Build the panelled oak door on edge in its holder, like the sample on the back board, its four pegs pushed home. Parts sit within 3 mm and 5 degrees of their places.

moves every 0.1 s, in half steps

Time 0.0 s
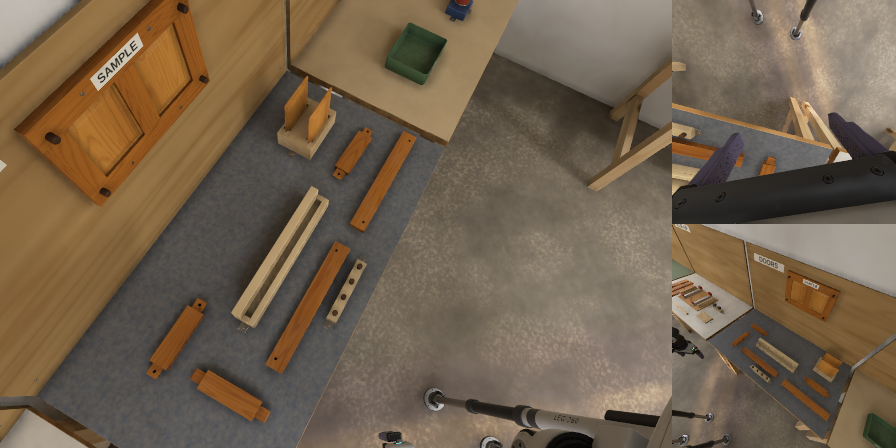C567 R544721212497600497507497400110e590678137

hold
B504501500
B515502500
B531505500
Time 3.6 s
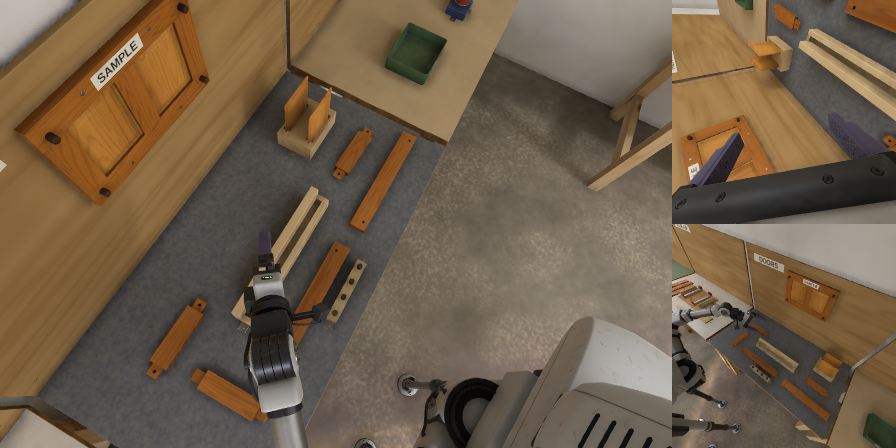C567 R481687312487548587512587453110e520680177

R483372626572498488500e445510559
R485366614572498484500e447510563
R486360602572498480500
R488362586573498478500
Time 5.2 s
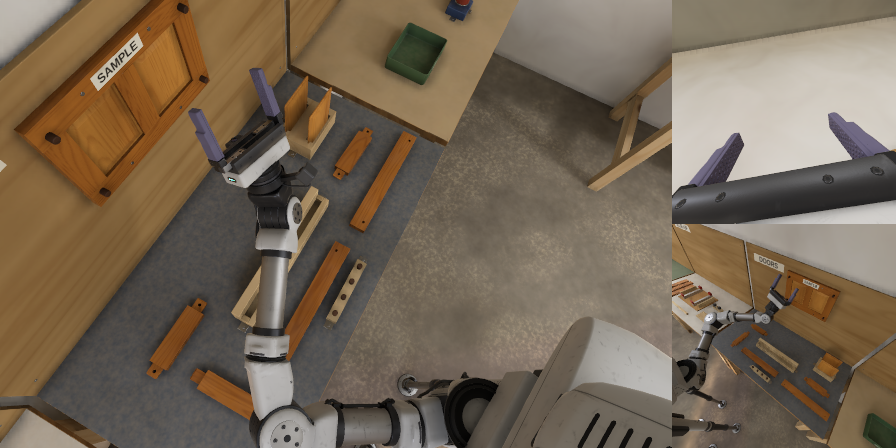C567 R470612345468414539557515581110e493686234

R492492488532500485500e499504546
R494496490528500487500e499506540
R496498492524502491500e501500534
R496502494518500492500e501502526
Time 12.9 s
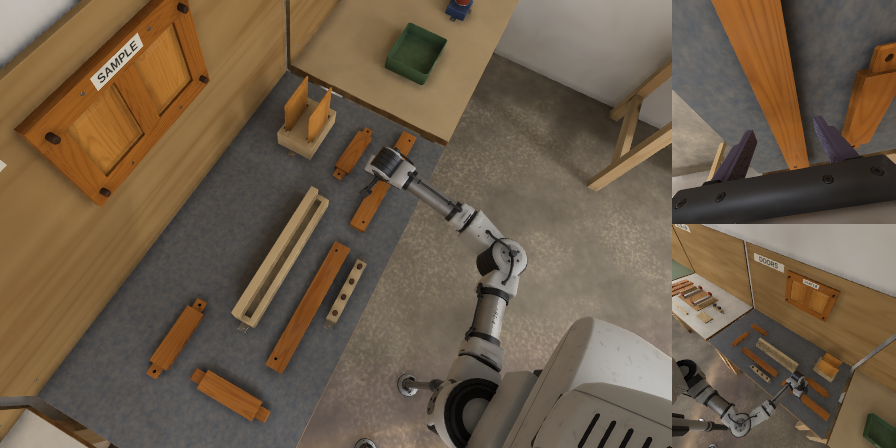C567 R561769400518593533412500548074e617717319

R504514506502500502500
R508530512
R510540514
R508540514
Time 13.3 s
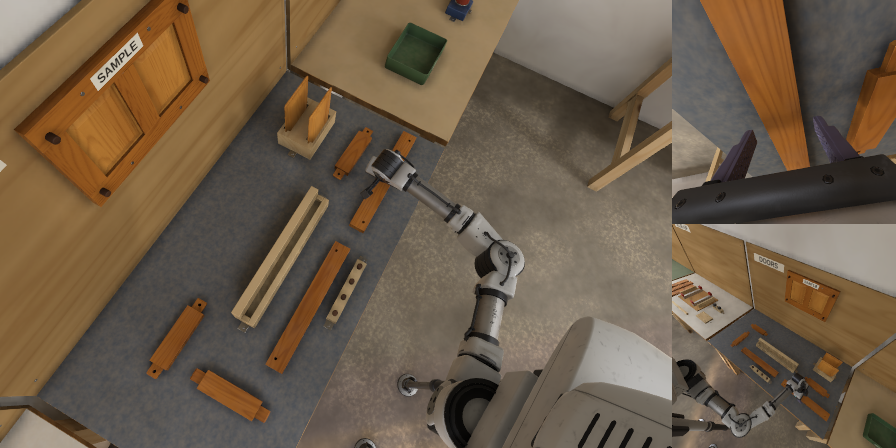C567 R563775403517592534412499548074e617720319

R506536512
R506530512
R504518508
R502508502
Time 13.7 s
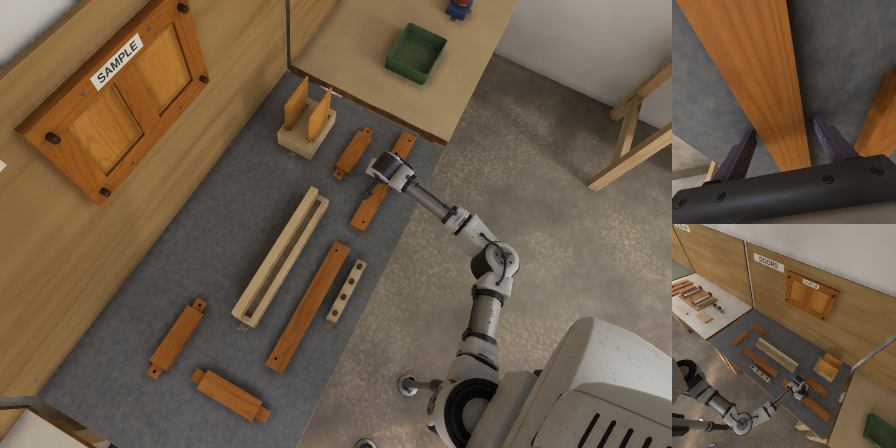C567 R564781405517592534412499548074e616723319

hold
R500500500500500500460
R500500500500500500460
R500500500500500502460
hold
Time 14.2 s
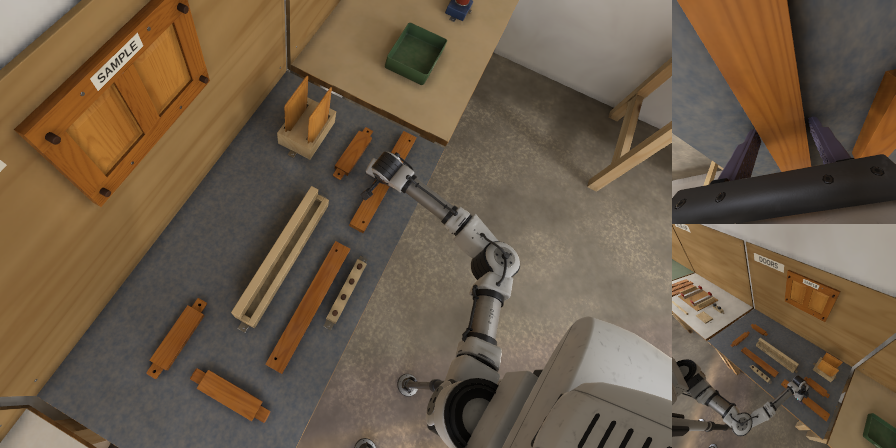C567 R564781405517593534412499548056e616724319

R500500500500500500460
R500500500500500500460
R500500500500500500490
R500500500500500500490
R500500500500500500490
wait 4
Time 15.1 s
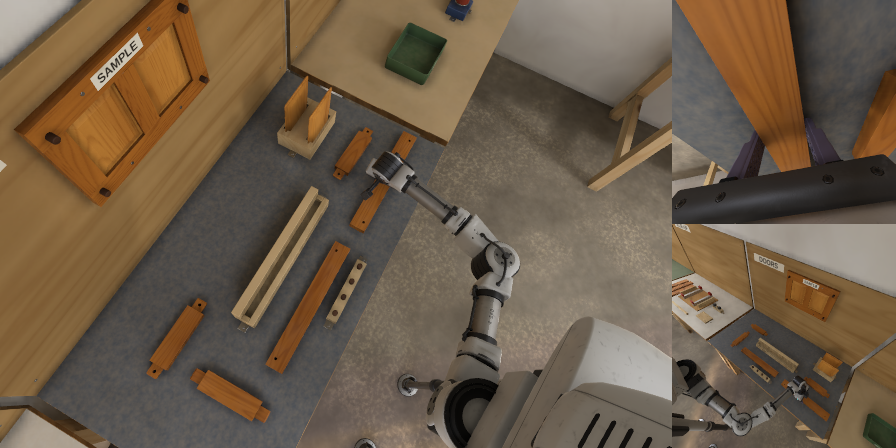C567 R564781405517593534412499548050e616724319

R500480500
R496456498
R480434484e500466504
R459426465e496462506
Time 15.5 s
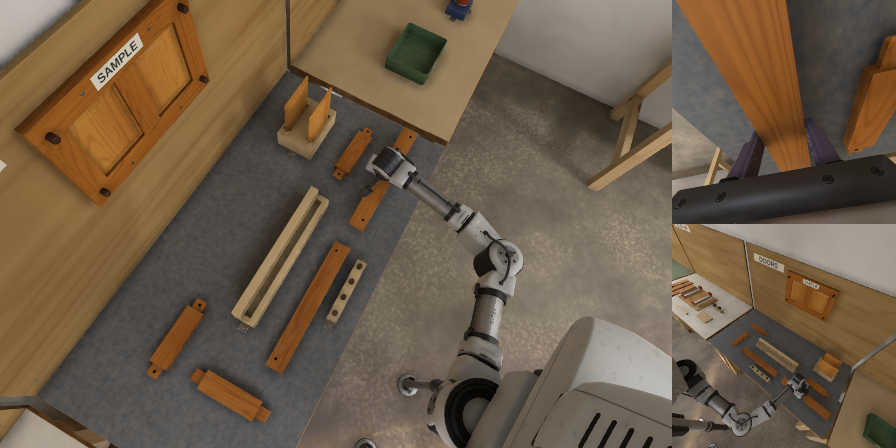C567 R561771402517593534412498548050e616720320

R437432449e490464508
R423448438e482472510
R415458434
R413462432
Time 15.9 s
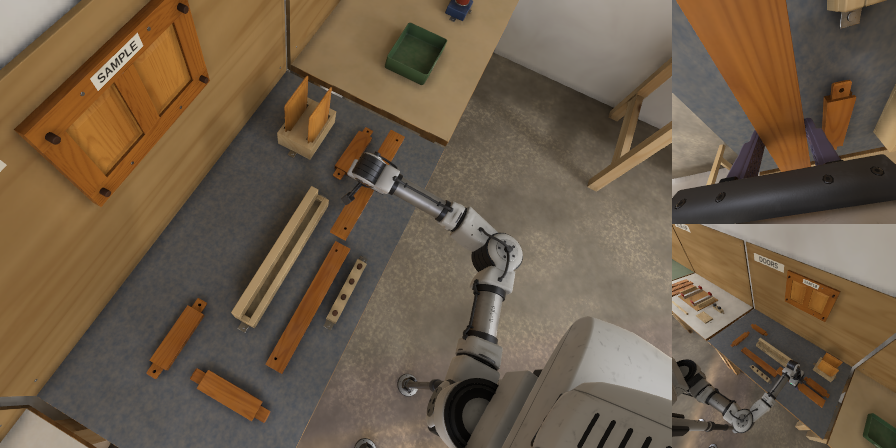C567 R545761390517592534412498548050e613714321

R414468430
R414472430
R414474430e452486517
R412476430
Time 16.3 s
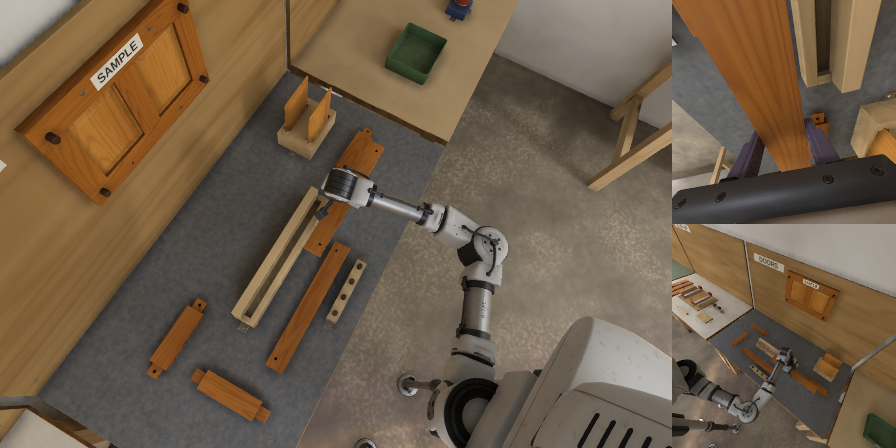C567 R528755375517592534412499548050e604712324

R414478430
R412482430e436438511
R412484430500498500500e434424507
R414484430e432440502
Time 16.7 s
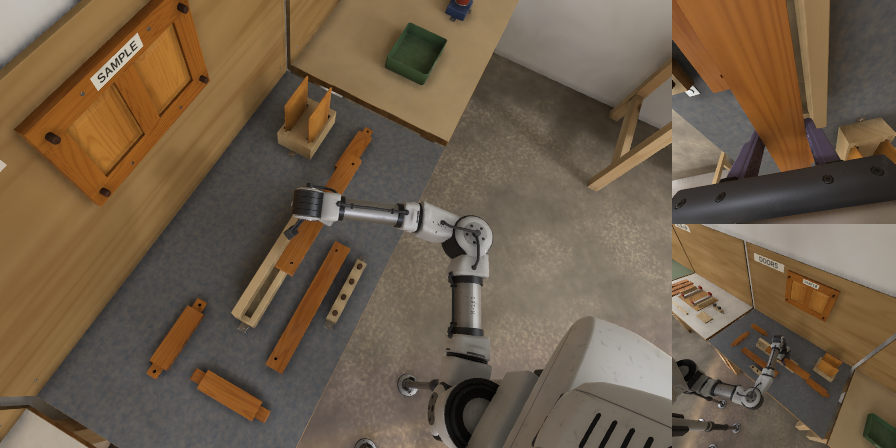C567 R509751360517592534412499548050e591702327

R412492428e424460500
R412494430e418468498
R413502432e418484496
R419514436e422506496
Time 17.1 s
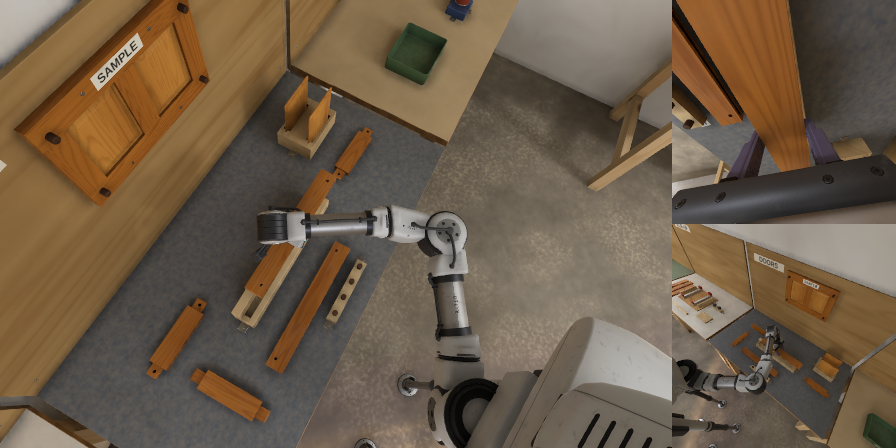C567 R491751346517592534412499547050e574696326

R437524451e442514497
R459528467e460514497
R480518484
hold
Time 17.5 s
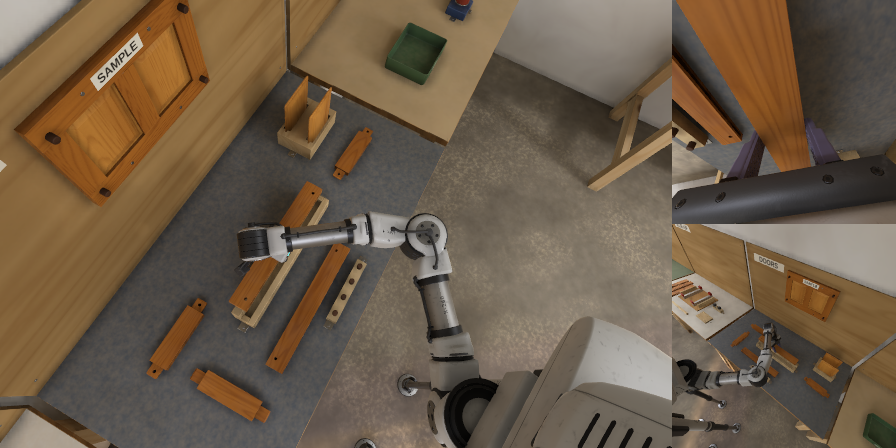C567 R484756340517592534412499547050e564699326

hold
hold
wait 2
R500508498
R500518496500498500500
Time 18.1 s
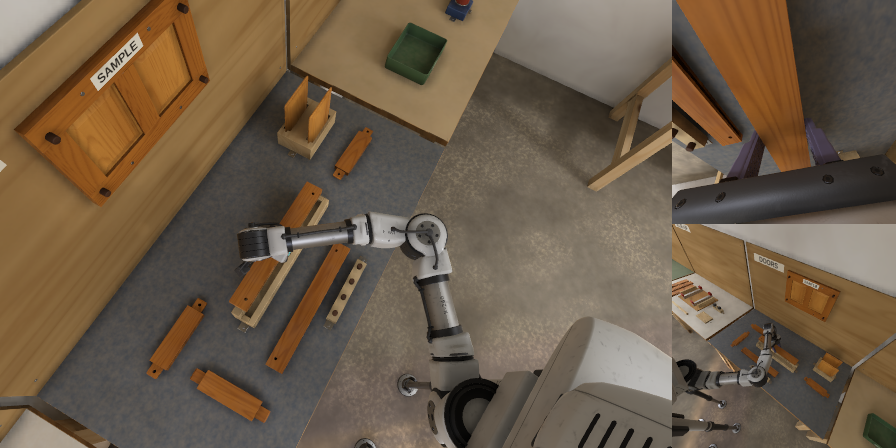C567 R484757340517592534412499547050e565699326

R500522496498498500500
R502520498
R502516498
R500514498500500500516
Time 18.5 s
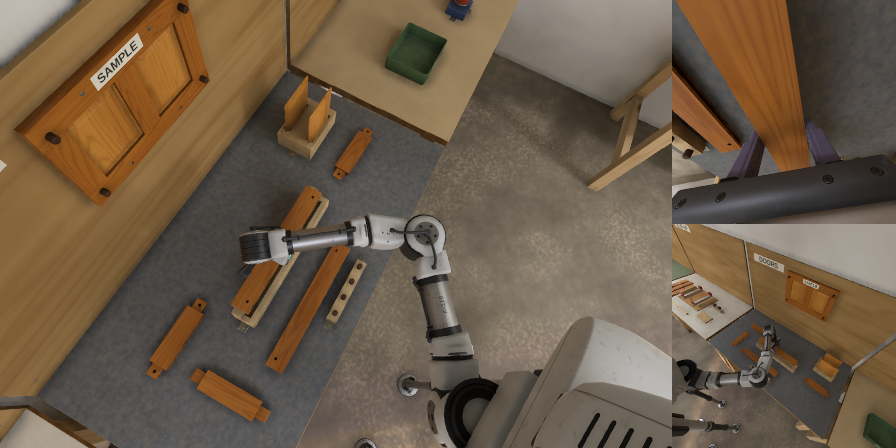C567 R484761339517593533412499547050e565702326

R498508500
hold
hold
hold
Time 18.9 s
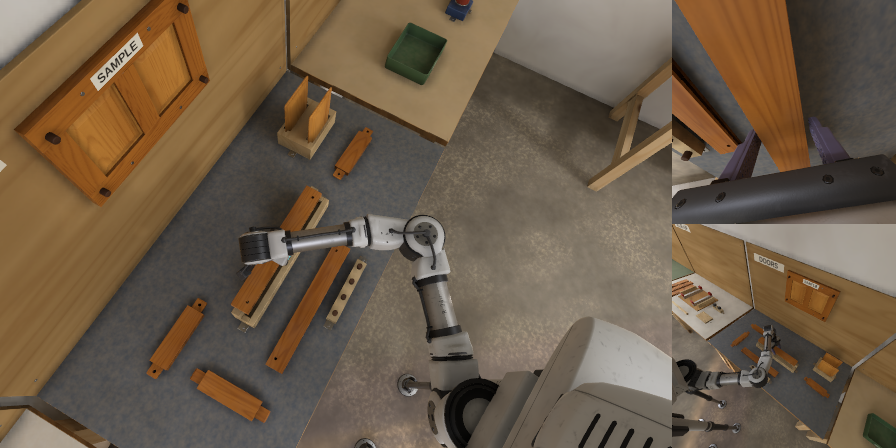C567 R484762339517593533412499547066e565702326

hold
hold
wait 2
R500480500
R502462500502498502490
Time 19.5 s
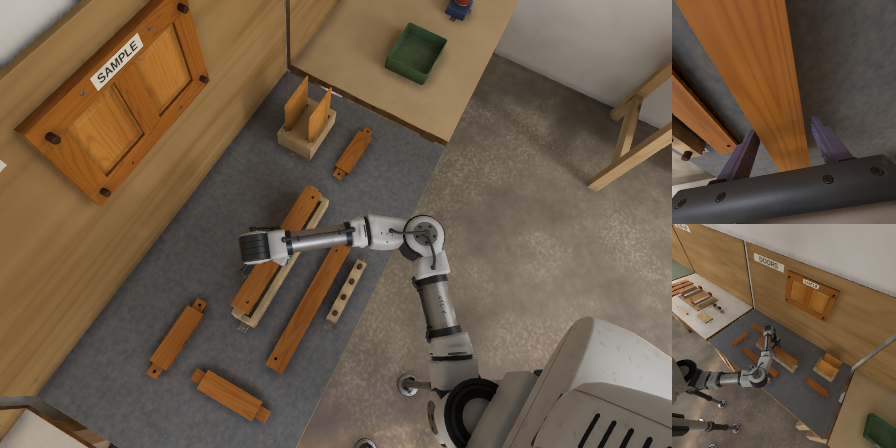C567 R484761339517593533412499547066e565702326

R502460500506496514500
R502474500509496524500e552490505
R504486498513496532500e566496505
R508494496513494534500
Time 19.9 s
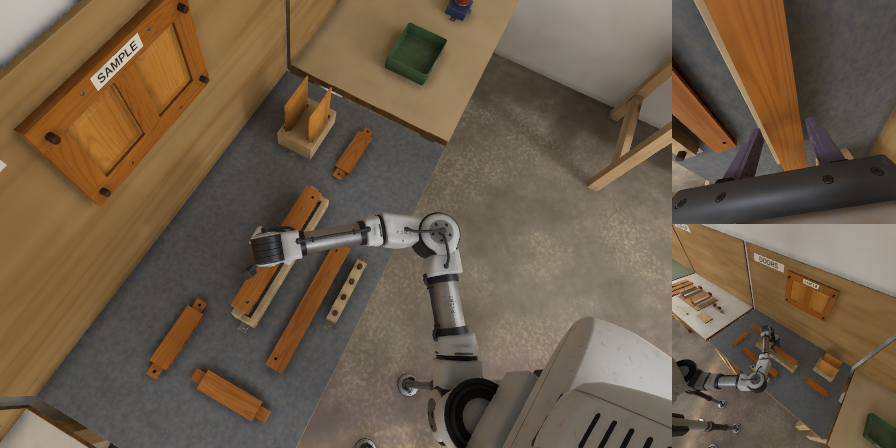C567 R484755339505592538411487544056e573700327

R510500492513494536500
R512502492513494536500
R512504492513494536500
R514504492511492536500
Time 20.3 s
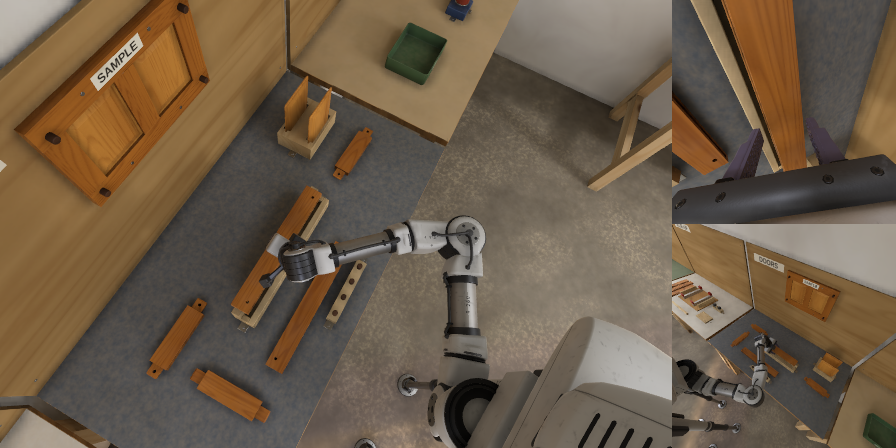C567 R487755338477585548418457537056e590705327

R514504490509492536500
R516504490509492536500e580542484
R514504490511492536500
R514504490511492536500
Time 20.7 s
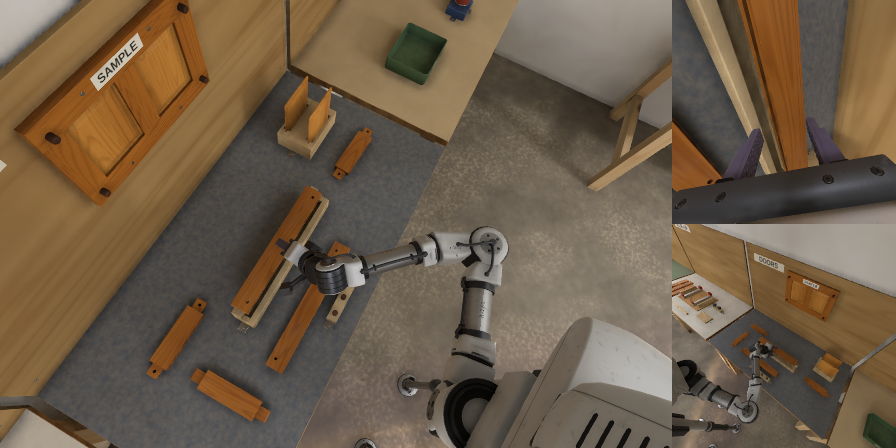C567 R490755336453572552430434529056e606714324

R514504490509492536500
R514504492507492536500
R514504490507490536500
R512504490509490536500
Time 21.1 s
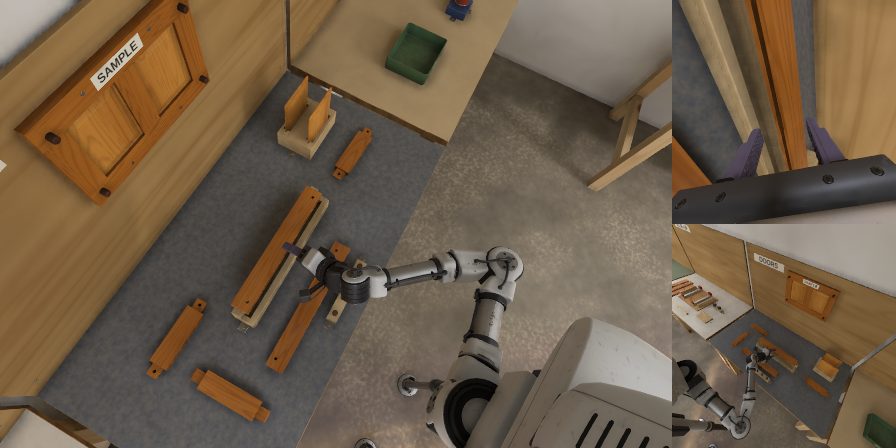C567 R493756334434554552448417521056e622729316

R512504492509490536500
R510504492507490536500
R506502494507490536500
R500500496507490534500
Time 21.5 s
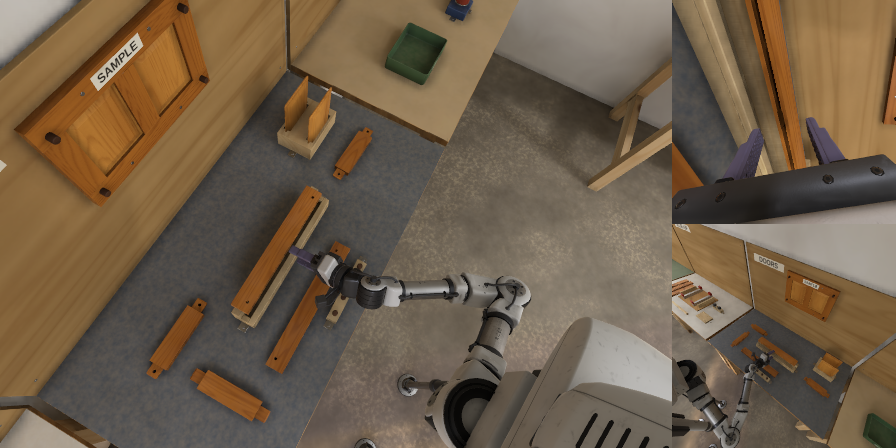C567 R495757333419532549470405513056e633747302

R498500500505492526500
R496500502504494518500
R498500500502496510500
hold
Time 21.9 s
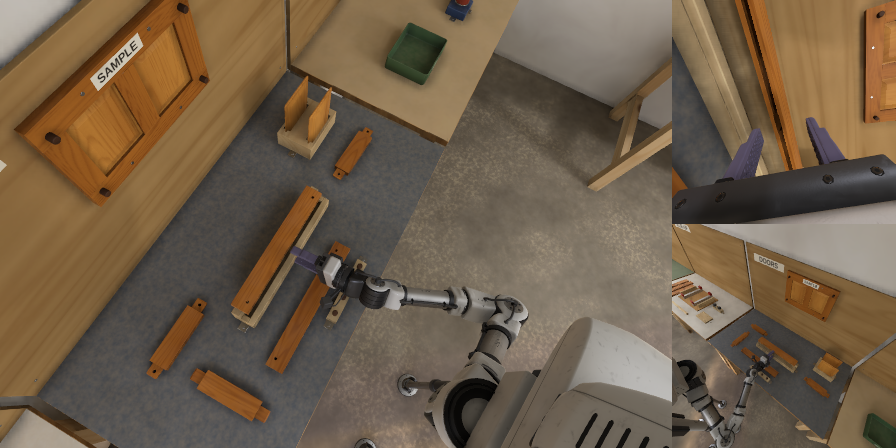C567 R495757333413518546484402509056e635757294

R500502500
hold
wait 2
R492502510
R482504520
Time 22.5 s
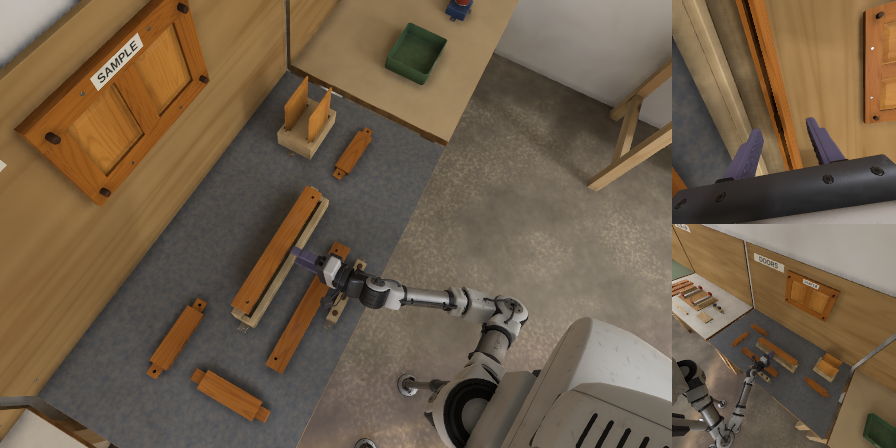C567 R494757333413518546484402509056e635757294

R475508523
R476508521500502498500
R478504518
R482504512
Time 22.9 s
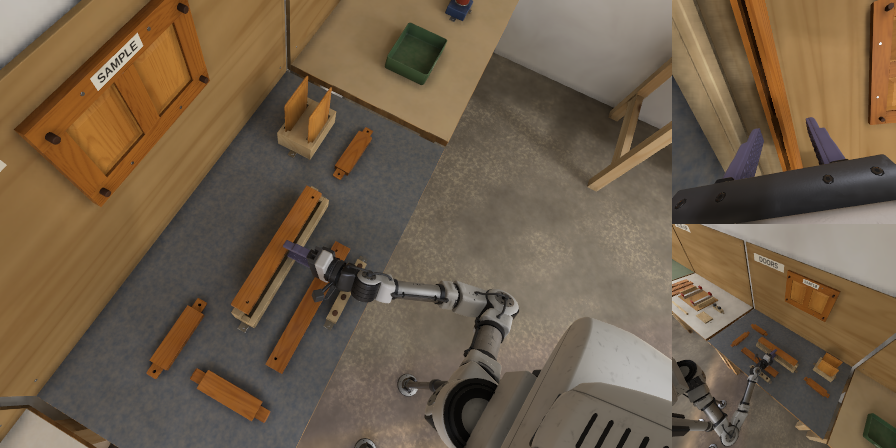C567 R489759338414519547483402509056e629757298

R490502506
R496500502
hold
R500500500500500500460
R500500500500500500460
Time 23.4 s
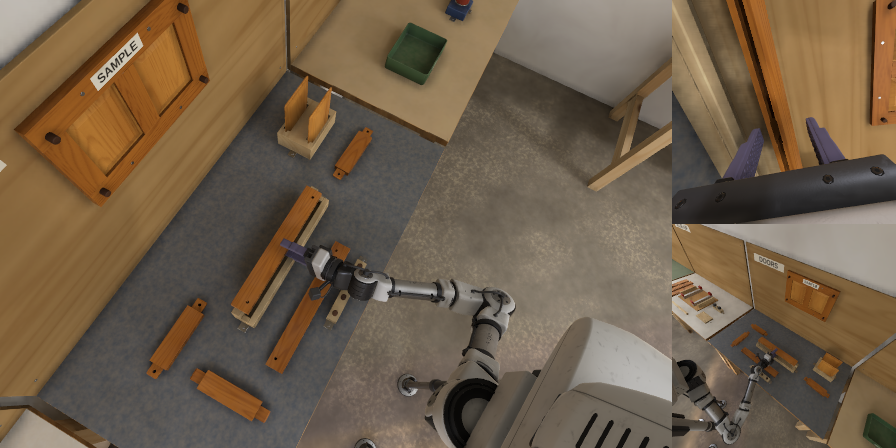C567 R488759338414519547483402509056e628758299

R500500500500500500460
hold
R500500500500500500460
R500500500500500500461
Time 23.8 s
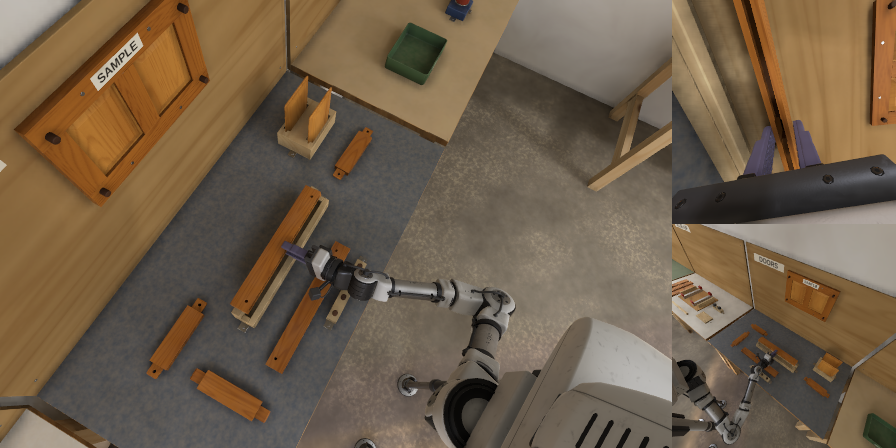C567 R488759338414519547483402509020e628758299

hold
hold
hold
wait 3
R502482498498500498500
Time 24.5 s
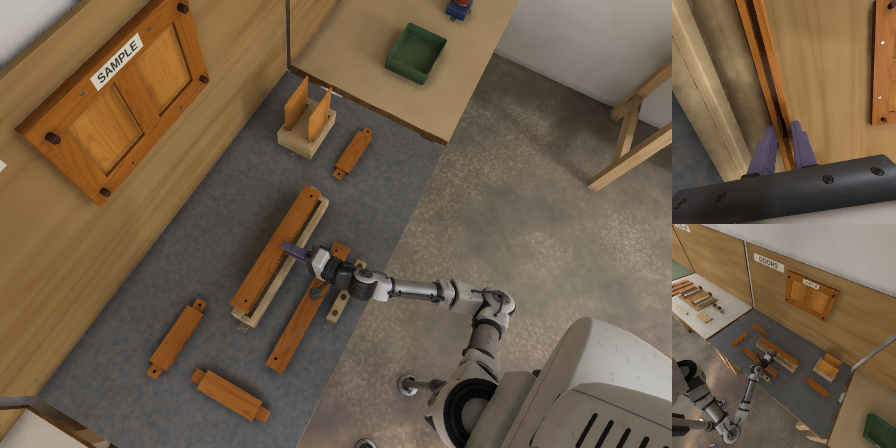C567 R488759338414519547483402509020e628758299

R508466496496500494500
R520466490490500484500
R530476483485498476500
R539486477483498468500
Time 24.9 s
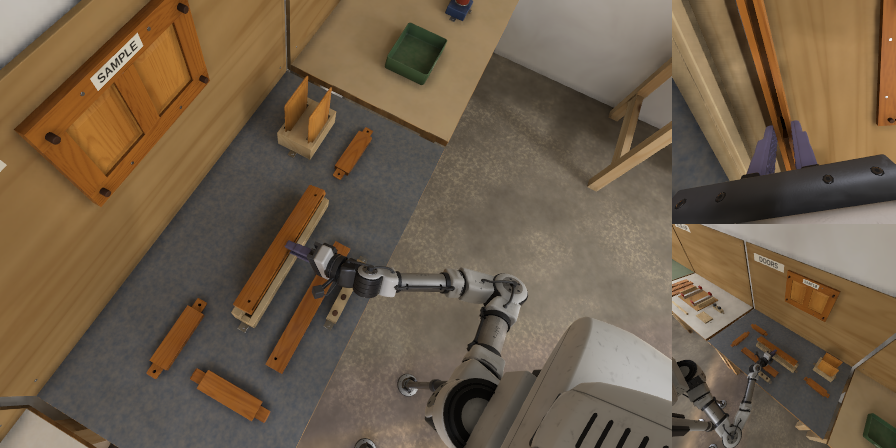C567 R491753336416532545473405516020e631741306

R543490475483500466500
R545492475481500466500
R545494477479500466500
R540494479481500466500
